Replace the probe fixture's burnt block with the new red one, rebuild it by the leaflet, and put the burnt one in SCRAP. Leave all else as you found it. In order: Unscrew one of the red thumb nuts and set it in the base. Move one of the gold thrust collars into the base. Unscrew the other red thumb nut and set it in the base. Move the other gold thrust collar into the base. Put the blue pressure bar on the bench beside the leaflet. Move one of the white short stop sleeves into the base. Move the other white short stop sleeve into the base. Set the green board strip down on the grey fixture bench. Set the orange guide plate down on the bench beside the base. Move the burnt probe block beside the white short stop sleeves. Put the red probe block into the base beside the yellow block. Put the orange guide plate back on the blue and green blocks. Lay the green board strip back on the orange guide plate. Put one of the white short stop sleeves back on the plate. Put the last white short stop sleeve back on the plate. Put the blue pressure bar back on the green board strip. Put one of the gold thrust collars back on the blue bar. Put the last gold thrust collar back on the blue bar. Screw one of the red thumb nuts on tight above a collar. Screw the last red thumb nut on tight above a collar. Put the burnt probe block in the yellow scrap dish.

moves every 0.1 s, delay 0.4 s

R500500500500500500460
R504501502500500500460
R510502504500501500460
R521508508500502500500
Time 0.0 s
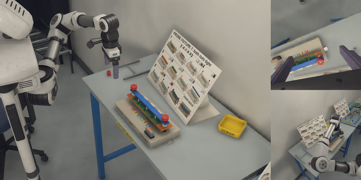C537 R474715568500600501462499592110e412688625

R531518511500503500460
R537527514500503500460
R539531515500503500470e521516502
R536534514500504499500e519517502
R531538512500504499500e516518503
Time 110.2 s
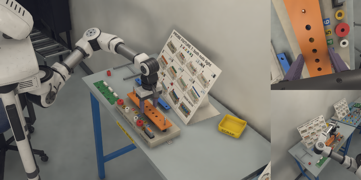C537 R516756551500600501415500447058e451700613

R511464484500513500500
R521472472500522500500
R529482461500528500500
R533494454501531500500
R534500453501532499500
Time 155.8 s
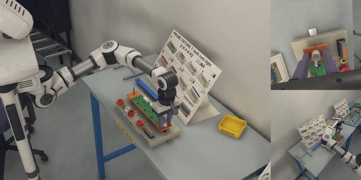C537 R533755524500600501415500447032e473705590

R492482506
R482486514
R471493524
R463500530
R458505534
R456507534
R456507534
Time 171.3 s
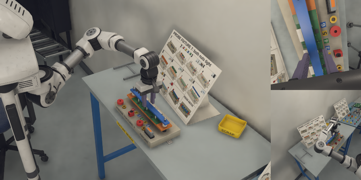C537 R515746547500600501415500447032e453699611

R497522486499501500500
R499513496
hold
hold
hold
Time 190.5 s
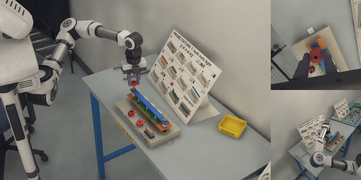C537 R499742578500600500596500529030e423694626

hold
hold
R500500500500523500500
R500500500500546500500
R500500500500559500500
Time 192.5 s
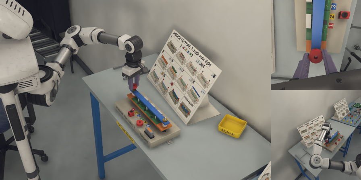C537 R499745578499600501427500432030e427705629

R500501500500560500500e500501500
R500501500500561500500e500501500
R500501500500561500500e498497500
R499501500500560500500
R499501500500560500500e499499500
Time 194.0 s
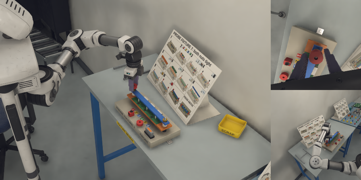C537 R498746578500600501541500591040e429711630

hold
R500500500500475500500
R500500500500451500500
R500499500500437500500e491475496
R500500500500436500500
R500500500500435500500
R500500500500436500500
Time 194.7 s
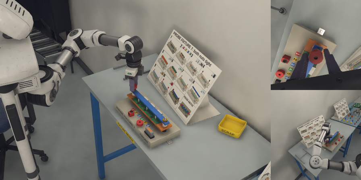C537 R499746578500600501521499598038e429710629

R500499500500436500500e496489497
R500499500500436499500e498496499
R500500500499436499500e499502501
R500500500499436500500e498498500
R500500500499436500500e499499500
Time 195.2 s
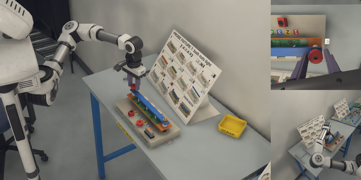C537 R499746578499600501422499563038e425698627

R500500500500436500500e501501500
R500500500500436500500e500500500
R500500500500436500500e500500500
R500500500500436500500e499497499
R500500500500436500500e500502501
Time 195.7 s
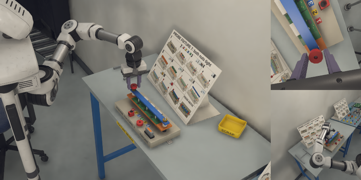C537 R499746578500600500409500458038e424697627

R500500500500436500500e500499500
R500500500500436500500e501503501
R500500500500436500500e499497499
R500500500500435500500e500500500
R500499500500435500500e500500500
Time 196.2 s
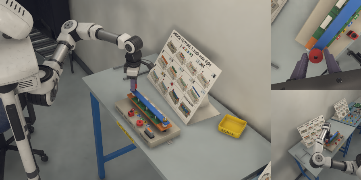C537 R498746578500600500496500400038e424697627

R500500500500436500500e500501500
R500500500500436500500e501503501
R500500500500436500500e500498499
R500500500500436500500
R500500500500440500462e495485495
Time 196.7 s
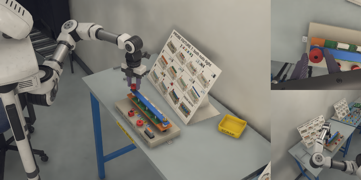C537 R498746578500600500588500453038e424697627

R500499500500460500500
R500500500
hold
R500500500500500500500
hold
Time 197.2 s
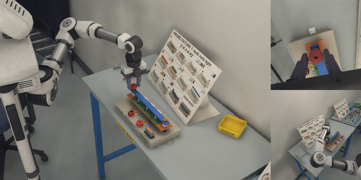C537 R498745578500600501584500554038e423693625

hold
R500500500500525500500e504513505
R500500500500549500500
R500500500500563500500
R500501500500564500500
R500501500500564500500e509526506
R500501500500564500500e505513502
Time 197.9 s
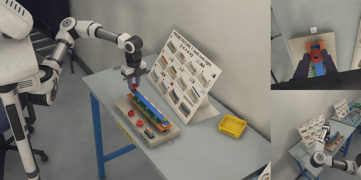C537 R499745578500600501586500551030e423694626

R500501500500564500500
R500501500500564500500e499497499
R500501500500564500500
R500501500500564500500e499495499
R500501500500564500500
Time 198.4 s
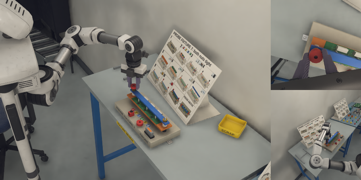C537 R499745578500600500585500447030e427705629

R500501500500564500500e499498500
R500501500500564500500e500501500
R500501500500564500500e499496499
R500501500500564500500e501501500
R500501500500565499500e499498500
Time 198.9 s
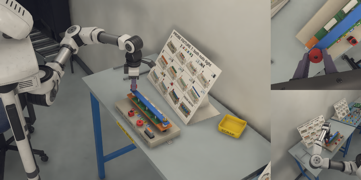C537 R499745578500600500490500400030e427706629

R500501500500565500500e500500500
R500501500500564500500e499499500
R500501500500564499500e500502500
R500501500500564500500e499499500
R500501500500564500500e499501501
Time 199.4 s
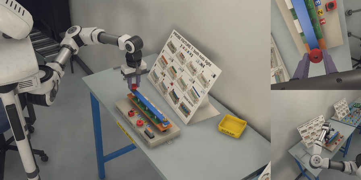C537 R499746578499600500407499464030e427706629

R500501500500564500500e498499501
R499501500500564500500e499501501
R499501500500564500500
R499501500500564500500e501506501
R499501500500560500510e500504501
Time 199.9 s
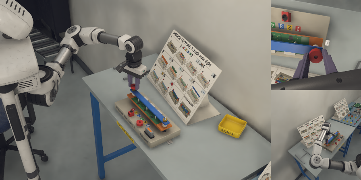C537 R499746578499600501426499567030e427705629

R499501500500540500508
hold
R500500500500503500500
hold
hold
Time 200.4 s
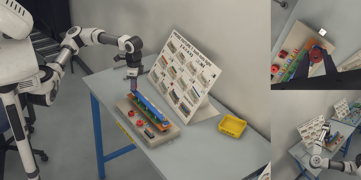C537 R499746578500600501525499597030e428707629

hold
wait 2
R500500500500476500500
R500500500500451500500e493482497
R500500500500437500500
R500500500500436500500e490474494
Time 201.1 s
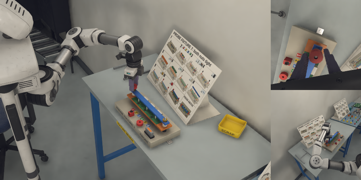C537 R499746578500600501539499592038e428708629

R500500500499436500500e493481495
R500500500499436500500e496490497
R500500500500436500500e500502501
R500500500500435500500e499499500
R500500500500436500500e500501501
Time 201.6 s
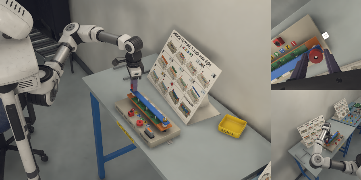C537 R499746578500600501466499594038e425700627

R500500500500436500500e499497499
R500501500500436500500e501503501
R500500500500436500500e498497499
R500500500500436500500e499501501
R500500500500436500500e499499500
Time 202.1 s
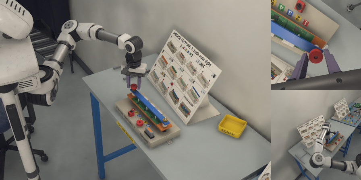C537 R498746578499600501401499511038e424697627

R500501500500436500500e501503501
R500500500500436500500e500503501
R500500500500436500500e500501500
R500500500500436500500e500499500
R500500500500435500500e499496499
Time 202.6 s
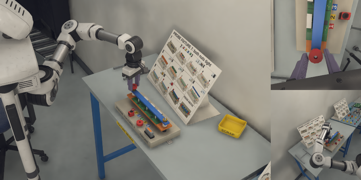C537 R499746578499600500445500416038e424697627

R500500500500435500500e500502501
R500500500500436500500e500500500
R500500500500436500500e501504501
R500500500500436500500e499497499
R500501500500436500500e500501500
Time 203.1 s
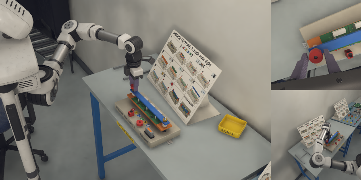C537 R499746578499600500550500414038e424697627

R500500500500436500500
R500500500500440500462e496486495
R500499501500460500500
R500500500
hold
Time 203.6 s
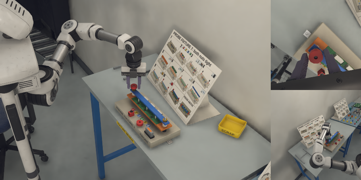C537 R499746578500600500600500507038e424697627

R500501500500500500500
hold
hold
hold
R500501500500525500500
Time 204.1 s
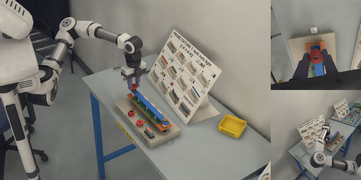C537 R498746578500600500580500560030e422693625

R500501500500549500500
R500501500500563501500
R500501499500564500500e511528507
R500501499500565500500
R500501499500565500500e508520504
R499501500500565500500e503507501
R499501500500565500500e501502500
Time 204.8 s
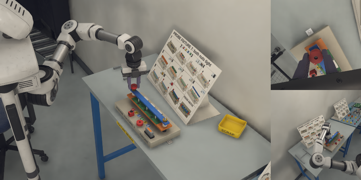C537 R499746578500600500599500512030e424698627

R499501500500565500500e498498500
R499501500500565500500e500501500
R499501500500565500500e499499500
R499501500500565500500e500500500
R499501500500564500500e499498500
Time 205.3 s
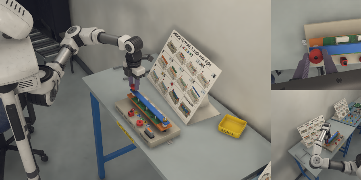C537 R499746578500600500555500416030e427706629

R499501500500564500500
R499501500500565500500e499499500
R499501500500565500500
R499501500500565500500e497496500
R499501501500564500500e501502500
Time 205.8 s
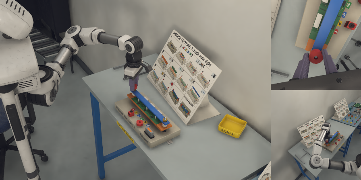C537 R499746578499600500449500414030e427705629

R500501501500564500500e497496500
R500501501500564500500e500503501
R500501500500565500500e498497500
R500501500500564500500e501504501
R500501500500564500500e500500500
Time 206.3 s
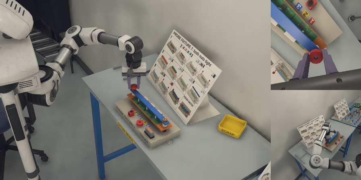C537 R499746578499600501400499507030e427706629

R500501500500564500500e500503501
R500501500500564500500
R500501500500560500510
R500501500500540500507
R500501500500517500500
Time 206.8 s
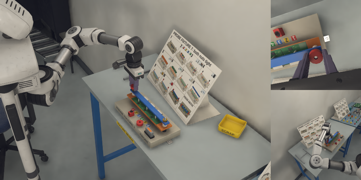C537 R498746578499600501462499592030e428706629

hold
hold
hold
hold
hold
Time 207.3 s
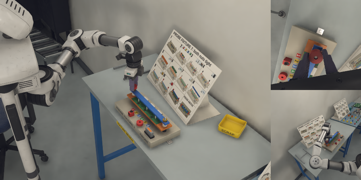C537 R498746578500600501539499592031e429711630

R500500500500476500500
R500500500500451500500e493482498
R500499500500437500500
R500499500499436500500
R500500500499436500500
R500500500500436500500
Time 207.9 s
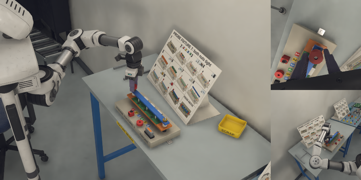C537 R499747578500600501520499598037e429710629

R500500500500436500500e495486496
R500499500500436500500e496490497
R500500500500436500500e499500500
R500500500500436500500e500500500
R500500500500436500500e501503501
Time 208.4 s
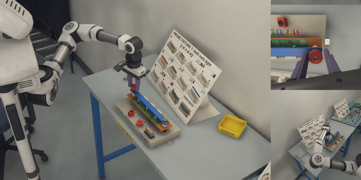C537 R498746578499600501421499562037e425699627

R500500500500436500500e499498500
R500500500500436500500e500500500
R500500500500436500500e500502501
R500500500500436500500e499500500
R500500500500436500500e501503501
